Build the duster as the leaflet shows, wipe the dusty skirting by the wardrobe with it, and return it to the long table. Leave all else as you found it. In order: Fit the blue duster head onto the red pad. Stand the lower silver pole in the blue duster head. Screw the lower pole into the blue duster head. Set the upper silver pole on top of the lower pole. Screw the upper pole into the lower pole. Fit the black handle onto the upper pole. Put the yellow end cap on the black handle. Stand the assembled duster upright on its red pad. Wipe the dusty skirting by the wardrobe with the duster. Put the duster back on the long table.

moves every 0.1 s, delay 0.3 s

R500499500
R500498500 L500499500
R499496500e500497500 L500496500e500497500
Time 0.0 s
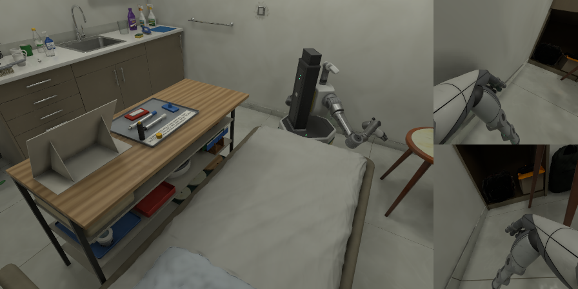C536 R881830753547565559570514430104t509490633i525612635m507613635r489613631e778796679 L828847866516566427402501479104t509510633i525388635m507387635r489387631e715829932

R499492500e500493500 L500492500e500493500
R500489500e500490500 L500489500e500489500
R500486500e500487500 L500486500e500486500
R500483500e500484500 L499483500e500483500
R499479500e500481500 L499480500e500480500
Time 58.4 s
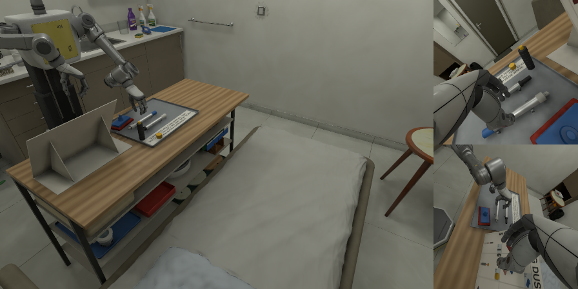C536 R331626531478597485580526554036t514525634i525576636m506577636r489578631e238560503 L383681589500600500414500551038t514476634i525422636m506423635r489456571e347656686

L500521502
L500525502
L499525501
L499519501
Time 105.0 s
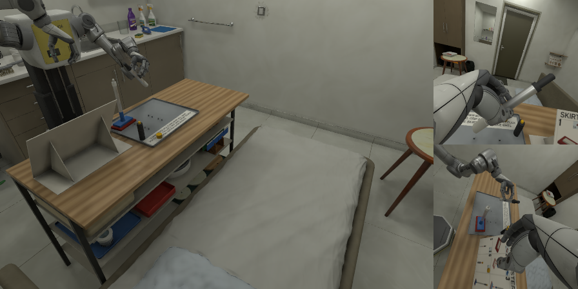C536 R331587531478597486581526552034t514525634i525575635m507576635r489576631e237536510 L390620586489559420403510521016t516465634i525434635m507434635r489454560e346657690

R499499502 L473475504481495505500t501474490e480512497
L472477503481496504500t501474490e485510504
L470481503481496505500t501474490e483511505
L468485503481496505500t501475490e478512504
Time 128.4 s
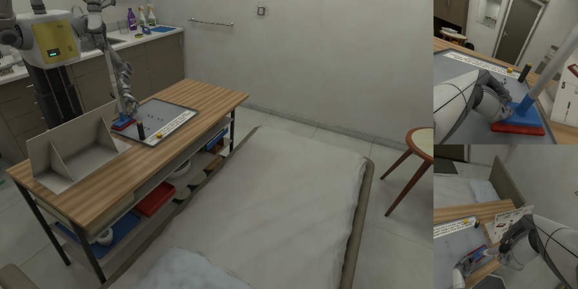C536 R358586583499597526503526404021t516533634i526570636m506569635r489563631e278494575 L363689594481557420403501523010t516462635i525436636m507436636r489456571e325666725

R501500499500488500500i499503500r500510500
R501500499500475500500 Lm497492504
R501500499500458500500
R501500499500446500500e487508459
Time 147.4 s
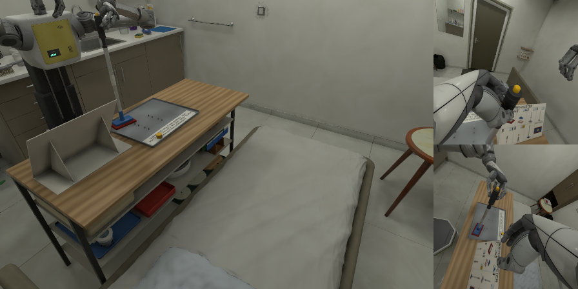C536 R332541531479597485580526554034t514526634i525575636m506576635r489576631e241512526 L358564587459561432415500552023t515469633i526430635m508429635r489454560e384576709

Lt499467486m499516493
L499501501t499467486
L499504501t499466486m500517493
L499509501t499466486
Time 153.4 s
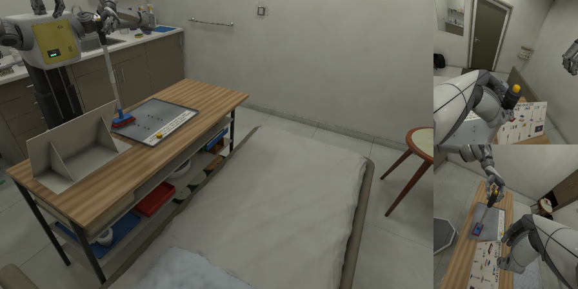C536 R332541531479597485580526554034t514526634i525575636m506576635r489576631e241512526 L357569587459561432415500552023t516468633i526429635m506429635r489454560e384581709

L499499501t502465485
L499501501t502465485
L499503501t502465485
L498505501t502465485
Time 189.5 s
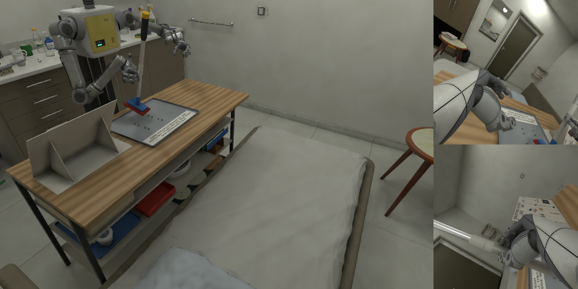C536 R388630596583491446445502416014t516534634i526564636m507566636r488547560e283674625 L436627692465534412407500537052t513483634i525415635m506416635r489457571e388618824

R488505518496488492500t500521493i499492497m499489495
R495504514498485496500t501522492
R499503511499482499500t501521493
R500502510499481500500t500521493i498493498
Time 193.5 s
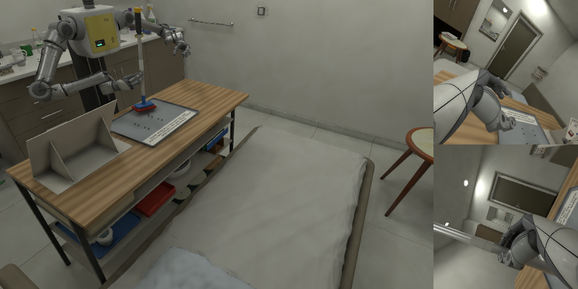C536 R383640628579467552555501416014t516535634i526563635m507566635r488547560e253649584 L436627692466534412407500537052t513483634i525415635m506416635r489457571e388618824

R497508500503500495500t500522492
R497509501503500495500t500522492i498493498
R498507501503500496500t500522492
R498503501t500521493
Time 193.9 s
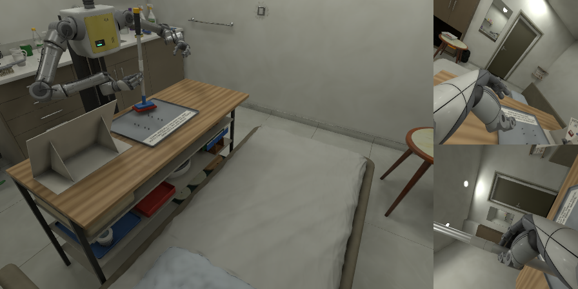C536 R382641628578464551555500416014t516535634i526563635m507566635r488547560e252652588 L436627692466534412407500537052t513483634i525415635m506416635r489457571e388618824

Rt500521493
Rt500520493m499489495
Rt500520493i499493498
Rt500519493
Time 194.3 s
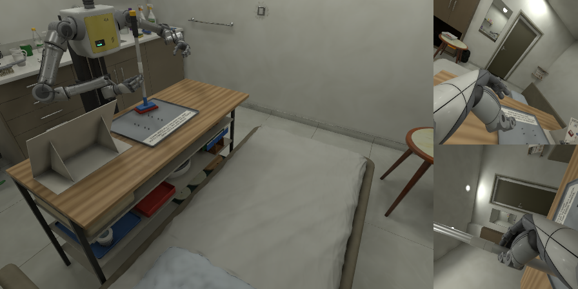C536 R382644628577459550555501416014t516535634i525564635m507566636r488547560e251655592 L436627692466534412407500537052t513483634i525415635m506416635r489457571e388618824

Rt500519493
Rt500519494
Rt500519494
Rt500520493
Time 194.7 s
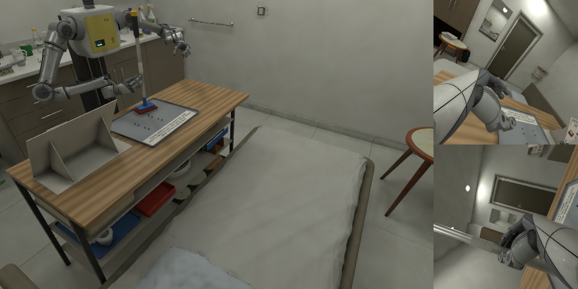C536 R382644628577459550555501416014t516535634i525564635m507566636r488547560e251655592 L436627692466534412407500537052t513483634i525415635m506416635r489457571e388618824

Rt500520493
Rt500519494i499494498
Rt500519494
Rt500519494
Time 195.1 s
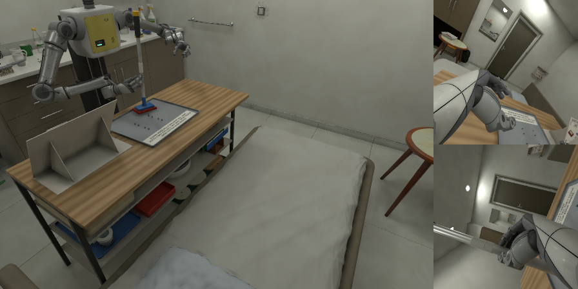C536 R382644628577459550555501416014t516535634i525563635m507566635r488547560e251655592 L436627692466534412407500537052t513483634i525415635m506416635r489457571e388618824

Rt500519494m500490496
Rt500518494
Rt500518494
Rt499518494i499495498
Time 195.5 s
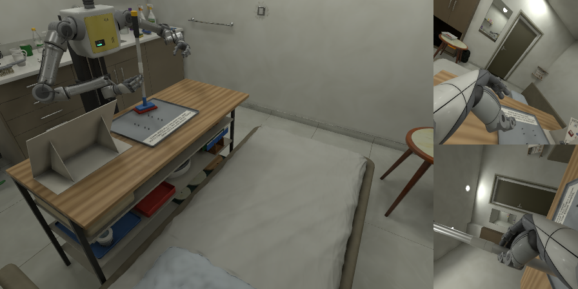C536 R382644628577459550555501416014t516535634i526563635m507566635r488547560e251655592 L436627692466534412407500537052t513483634i525415635m506416635r489457571e388618824

Rt499518494
Rt499517494m499490496
Rt499518494
Rt500519493i499494498m499489495
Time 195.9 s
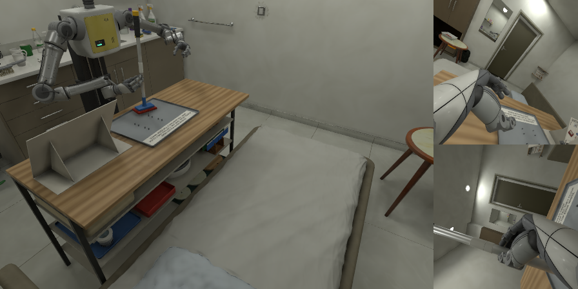C536 R382644628577459550555501416014t516535634i526563635m507566636r488547560e251655592 L436627692466534412407500537052t513483634i525415635m506416635r489457571e388618824

Rt500520493i499493498
R499499500500500499500t500521493m499488495
R498501500t500521493i499492498
R498502500501500498500t500521493
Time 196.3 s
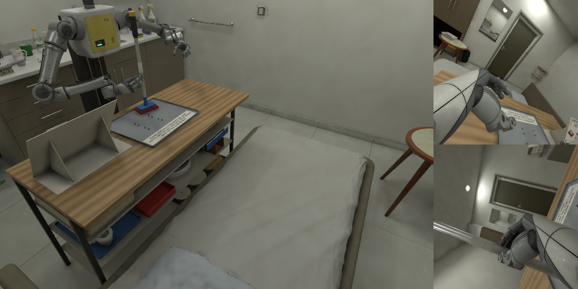C536 R382644628577459550555501416014t516535634i526564635m507566636r488547560e251655592 L436627692466534412407500537052t513483634i525415635m506416635r489457571e388618824

R498504499t500519493i499493498
R498505499501500498500t499517494i499494498m500489495
R498504500t499516494i499495498
R498503500t499510497i499497499m500493497
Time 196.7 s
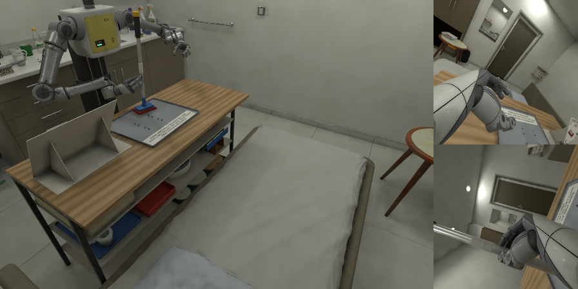C536 R382645628576458550555500416013t516535634i526563636m506566636r488547560e251656593 L436627692466534412407500537052t513483634i525415635m506416635r489457571e388618824

Rt500502500i500499500m500499500
Rt500499500i500501500m499500500
Rm500501500
Ri500501500
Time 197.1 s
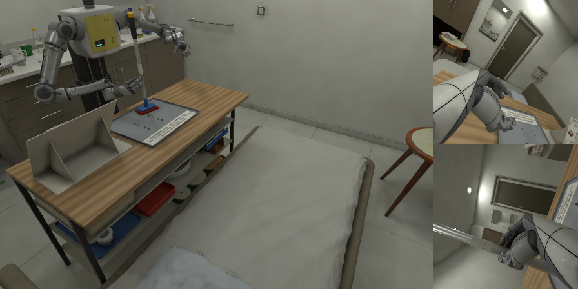C536 R381646628575456549555500416014t516535634i526564636m506567636r488547560e251657594 L436627692466534412407500537052t513483634i525415635m506416635r489457571e388618824

Rt500499500i500501500m500501499
Rt499496500i500504500m500504499
Rt499492500i500510500m500507500r500498504
Rt498490500i500512500m500509500r500499505
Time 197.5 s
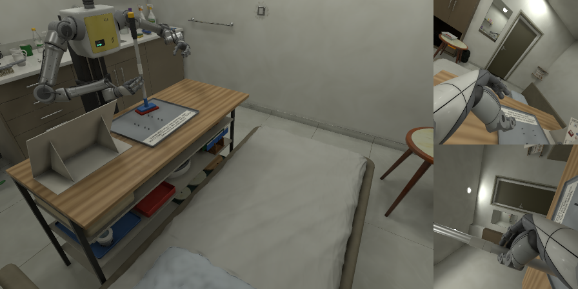C536 R381647628575456549555500416018t516533634i526565636m506568636r488547560e251657594 L436627692466534412407500537052t513483634i525415635m506416635r489457571e388618824

Rt498489500i499512500m500510500r501499506
Rt498490500i499511500m501510499r501499506
Rt499494500
Rr500498504
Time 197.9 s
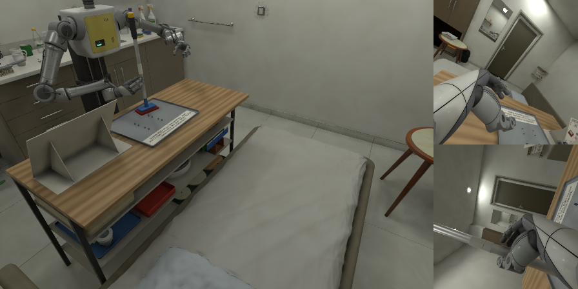C536 R381647628575456549555500416039t514523634i526578636m506578636r489546565e251657594 L436627692466534412407500537052t513483634i525415635m506416635r489457571e388618824

Rm500501500
hold
hold
hold
hold
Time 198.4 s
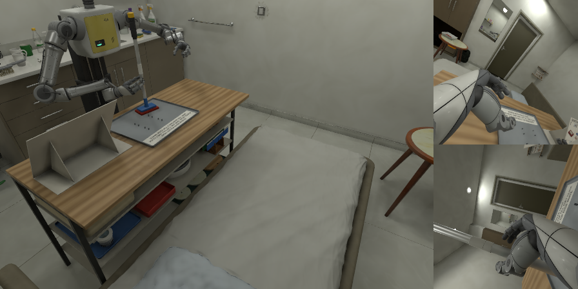C536 R381647628575456549555500416052t513516634i525585636m507585635r489543571e251657594 L436627692466534412407500537052t513483634i525415635m506416635r489457571e388618824

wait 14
R498501501500503501500
R497503501500506502500
R496505503500510504500
R496507504499513506500
R495509504499516508500
R495510504499517508500
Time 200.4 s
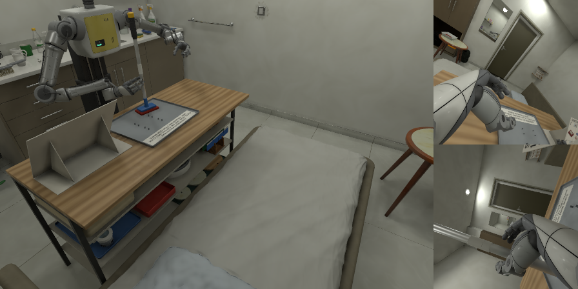C536 R381648628580459543548502412052t513517634i525585636m507585635r489543571e250659598 L436627692466534412407500537052t513483634i525415635m506416635r489457571e388618824

R495510505499517508500
R496511506500517509500
R497511505500517509500
R497510505499517508500
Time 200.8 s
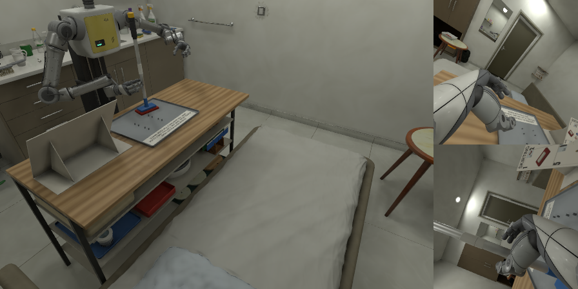C536 R380653629593470523525504403052t513517634i525585636m507585635r489543571e248665609 L436627692466534412407500537052t513483634i525415635m506416635r489457571e388618824

R497510505499517508500
R498510506499517508500
R498510505500517508500
R498510505500517508500t500502500i500498500m500499500
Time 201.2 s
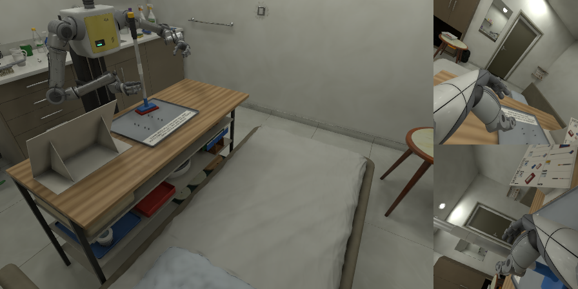C536 R379658631598482499500505400052t513517634i525585636m507585635r489543571e250672624 L436627692466534412407500537052t513483634i525415635m506416635r489457571e388618824

R499510505499517508500t500501500i500499500
R500509504499516507500t501512498i500494499m500495499r500500499
R500507503500513506500t500501500i500498500m500499500r500501500
R499505502500509504500t500502500i500498500m500499500
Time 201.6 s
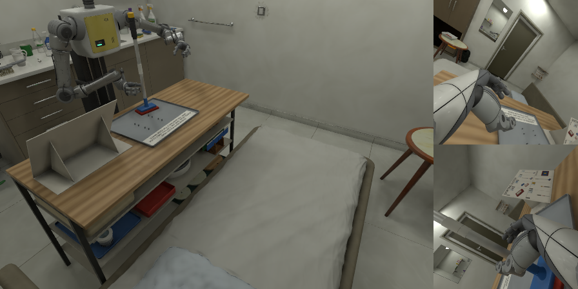C536 R379663632597494475475502403050t513518634i525584636m507584635r489543571e256677641 L436627692466534412407500537052t513483634i525415635m506416635r489457571e388618824

R499502501500505502500t501515498i500492499m500492499r500500499
Rt500499500i500499500m500499500r500500501
Ri500502500
Rm500503501r500500501
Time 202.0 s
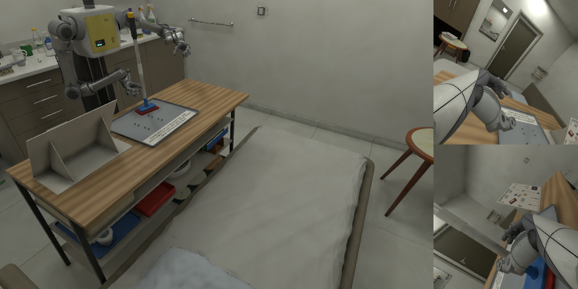C536 R379666632592500461461500408039t514525633i525579635m507580635r489544571e260678651 L436627692466534412407500537052t513483634i525415635m506416635r489457571e388618824

hold
hold
R500500498500499500500
R503500497500498500500
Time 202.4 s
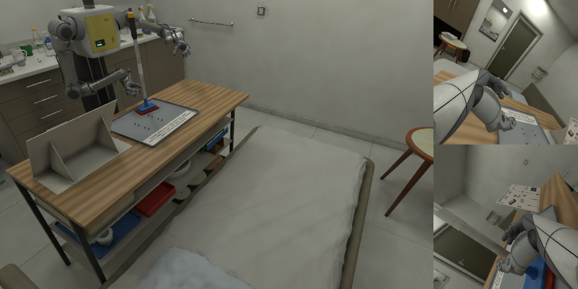C536 R379666632592500461461500408044t514521634i525581635m507581635r489544572e260678651 L436627692466534412407500537052t513483634i525415635m506416635r489457571e388618824

R505500496500496500500
R505499496500496500500
R503499497500497500500e503500489
R501499498
hold
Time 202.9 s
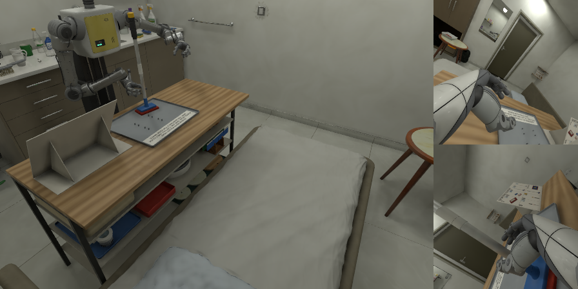C536 R381666631594500465465500406044t514521634i525581635m507580635r489544572e261678648 L436627692466534412407500537052t513483634i525415635m506416635r489457571e388618824

hold
Rt500502500i500499500m500498500
Rt501505500i500495500m500495500
Rt501508500i500492500m500492500
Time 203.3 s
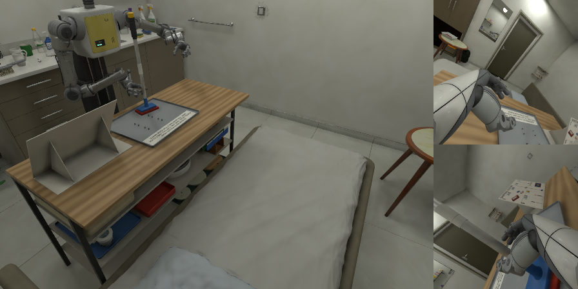C536 R382666631594500466466500406044t514521634i525581635m507580635r489544572e261678646 L436627692466534412407500537052t513483634i525415635m506416635r489457571e388618824

Rt502510500i500490500m500490500
Rt501509501i500489500m500489500
Rt501509501i500495500m500495500
Rt500502500i500495500m500500499
Rt500507497i500496499m500495498r500500499
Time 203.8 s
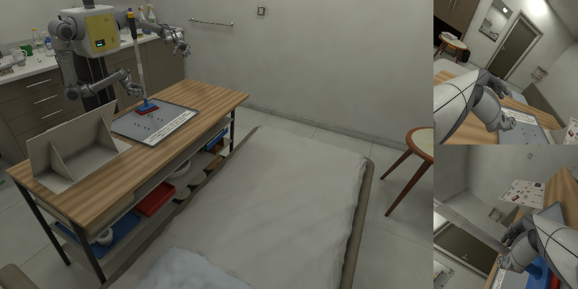C536 R382666631594500466466500406025t515530634i525571635m507571635r489544572e261678646 L436627692466534412407500537052t513483634i525415635m506416635r489457571e388618824

Rt502523491i498488496m499487495r500500497
Rt504537482i497481492m499481491
Rt505541479i497479491m498479490r500500497
Rt505542478i497478490m498478489r500500497
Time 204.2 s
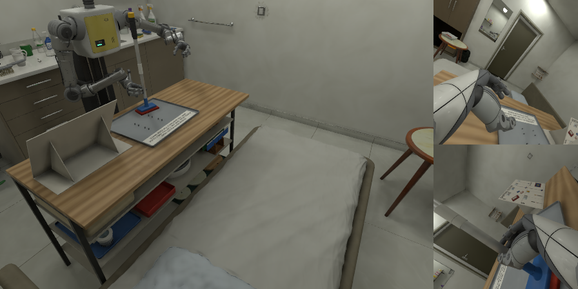C536 R382666631594500466466500406018t516533634i526567636m507567635r489544571e261678646 L436627692466534412407500537052t513483634i525415635m506416635r489457571e388618824

Rt505541479r500500497
Rt505539480i495479491m502480490r500500497
Rt504536483i495481493m500482492r500501497
Rt503530487i496484494m498485493r500501497 Lt500499500i500502500m500501500
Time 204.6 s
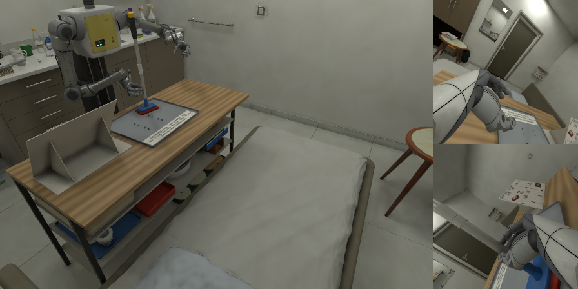C536 R382666631594500466466500406014t516535633i527565635m505566635r489544567e261678646 L436627692466534412407500537052t513483634i525415635m506416635r489457571e388618824

R498494500t502527489i498486495m496486494r500501497 L496500501t501495500i500505500m500505500
R498488499t502524491i498487496m497487495r500501497 L492501502500500499500t501492500i500508500m500508500
R497480497500498499500t502523492i499488496m499488495e502499487 L482505505501500496500t502490500i500510500m500510500
R494475492500496499500t502522492r500501499e498498477 L470509507501501494500t502490500i500511500m500511500
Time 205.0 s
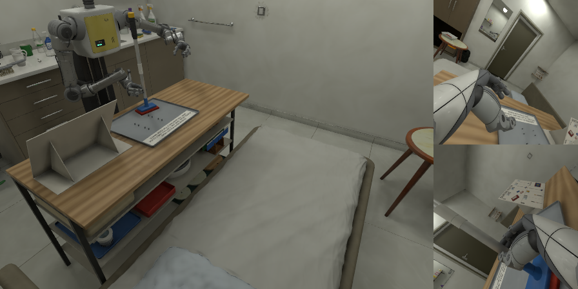C536 R382666631594500466466500406015t516535634i525566635m508566635r489545563e261678646 L436627692466534412407500537050t513483634i525416635m506416635r489457571e388618824

R487478481500492500500t501522492m500489495e484494463 L458514506502501492500t501491500i500511500m500511500
R479483471499488500500t501522492e469486449 L450517503502502490500t501491500i500505500m500505500
R473488462499483499500t502524491e457474432 L446518497502502489500t500498500i500505500m500505500
R471492458500481499500t502525491m499488495e451461422 L446519490502502490500t500498500e467529497
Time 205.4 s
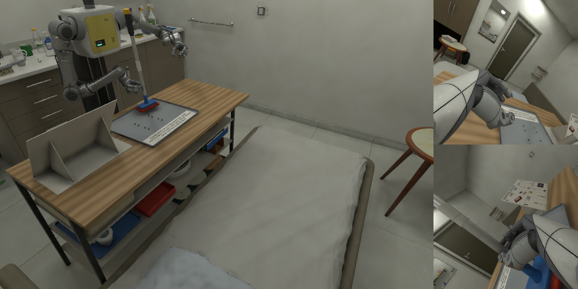C536 R381658629595500470470501405015t516534634i526566635m507565635r489546560e259677637 L427631695467537413407505537026t515471634i526429635m506429635r489457571e378625827

R471494456500480500500t502526490i498488495 L448519484502502490500t500498499i500502499m500502499e483516496
R471493456500480500500t502526490i498487495m499487494 L450518480502502490500t501485496i499507498m500507497r500499498e492512494
R471492457500480500500t502526490 L450519478502502490500t500499500i500500501m501500500r500499500e493518488
R471492457500481500500t502527489 L450519476502502490500t500499500i500501500m500501500e488526482
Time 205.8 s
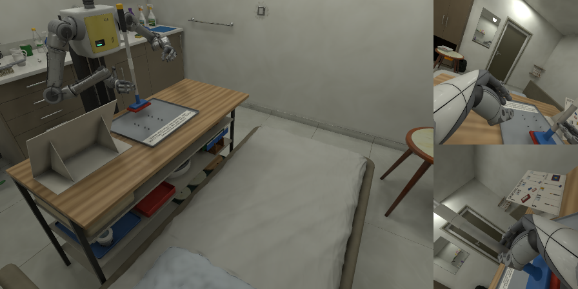C536 R370654614600500494494500400015t516534634i526565635m507565635r489546560e239661607 L406639693472544415410518539015t516466634i526435635m506435635r489457571e364638826

R473493459499482500500t502528489 L450518475502503490500t500490497i499506498m500505498r500500498
R476494462499483500500t502528489 L451518475502503490500t499502501i500498500m500498501r500501500
R482496473500488500500t502528489i497486495m499486494 L451519476503503490500t499505502
R488497483500493500500t502528489 L452519477503502490500e465528474
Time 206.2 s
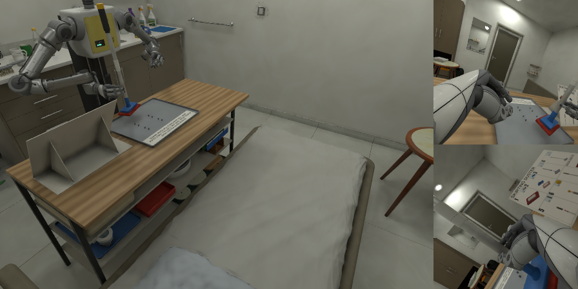C536 R358651597597500523523500403015t516534634i526565635m507565635r489546560e221630585 L385647683479551417414530540007t517461633i525438635m507437634r489456571e357649819

R494498493500497500500t502528489i498487495 L455517480502502491500r500500501e465522478
Rt502527489m499487494 L460516484502502492500
Rt502527490 L471512490501502494500
Rt502527490 L483506495500502497500
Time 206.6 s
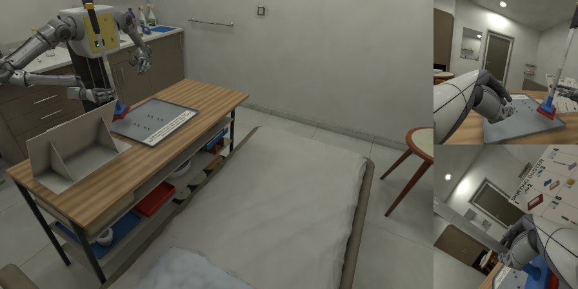C536 R351650587592500539539500408015t516534634i525566635m507565635r489546560e215620583 L365655673485557419420541543011t516463634i525435635m507435635r489457571e340662808

Rt502527490 L492503499
Rt502527490 L498501501500501500500
Rt502526490
Rt501526490i498488496
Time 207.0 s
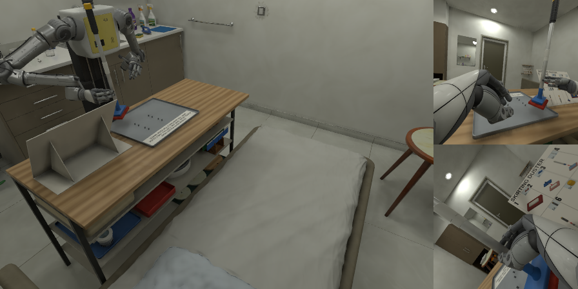C536 R351650587592500539539500408015t516534634i526565635m507565635r489546560e215620583 L355659669488559420424547545012t516463634i525435635m507435635r489457571e331664804

Rt501526490
Rt501526490
R500498502t501526490 L500500503
R500498503t501525490m500488494 L500500504
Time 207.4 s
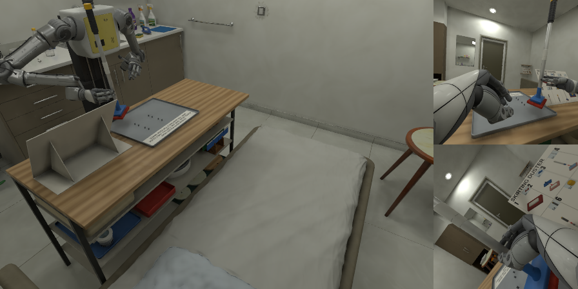C536 R351650587592500539539500408015t516534634i526565635m506565635r489546560e215620583 L355660669488559420424547546012t516463634i525435635m507435635r489457571e332664804

Rt501525491
R500498502500499500500t501525491
Rt501525491
Rt501525491
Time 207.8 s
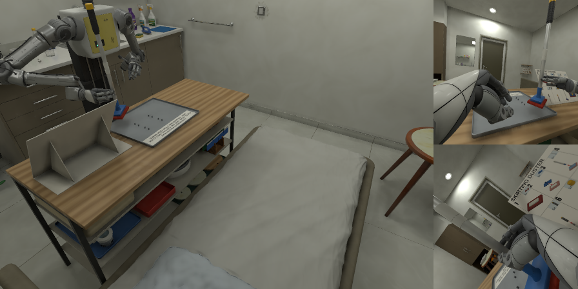C536 R351650587592500539539500408015t516534634i526565635m507565635r489546560e215620583 L355660670488559420424547546012t516463634i525435635m507435635r489457571e332664805

Rt501525491
Rt501525491
Rt501525491
Rt501525491 B500501500
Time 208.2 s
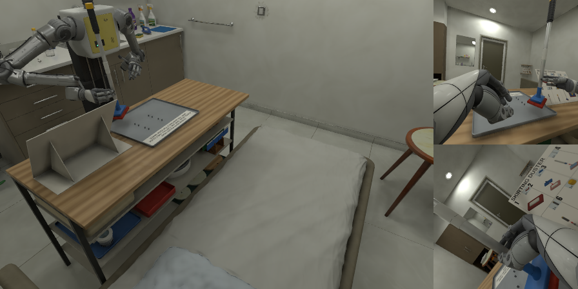C536 R351650587592500540540500408015t516534634i526565635m508565635r489546560e215620582 L355660670488559420424547546012t516463634i525435635m507435635r489457571e332664805

Rt501525491 B499505501
Rt501525491 B499512503
Rt501525491 B498519504
Rt501525491 B498526505
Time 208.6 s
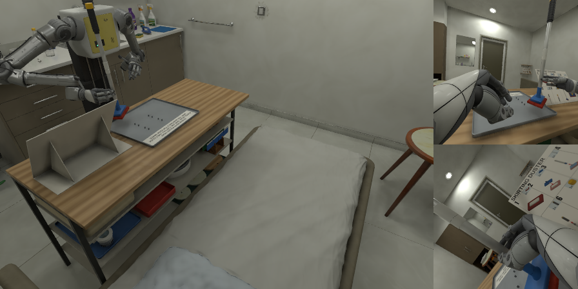C536 R351650587592500540540500408015t516534634i526565635m508565635r489546560e216620583 L355660670488559420424547546012t516463634i525435635m507435635r489457571e332664806

Rt501525491 B497532507
Rt501525491 B496538508
Rt501525491 B495544510
Rt501525491 B495549511
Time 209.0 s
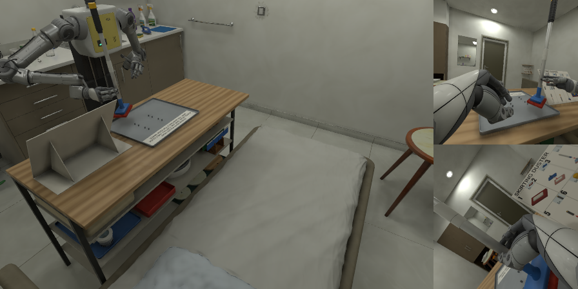C536 R357650596591500541541500409015t516534634i526565635m508565635r489546560e222619591 L359660679489559420424547545012t516463634i525435635m507435635r489457571e335664816

Rt501525491 B494554512
Rt501526491 B494559512
Rt501526491 B493563513
Rt501526491 B493566514
